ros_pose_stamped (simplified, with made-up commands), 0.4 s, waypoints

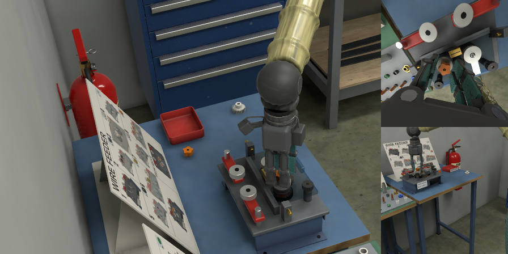R 809 -125 143, 0 0 -100, -83 -56 0, 36. Camera 1400 611 1009, -37 -70 -61, -84 54 -11
pose: {position: {x: 0.8092, y: -0.1252, z: 0.1435}, orientation: {x: -0.883, y: 0.469, z: 0.000, w: 0.001}}
gripper: {position: 0.0363}

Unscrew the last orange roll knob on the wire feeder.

pose: {position: {x: 0.8095, y: -0.1256, z: 0.1439}, orientation: {x: -0.926, y: 0.376, z: -0.001, w: 0.000}}
gripper: {position: 0.0004}
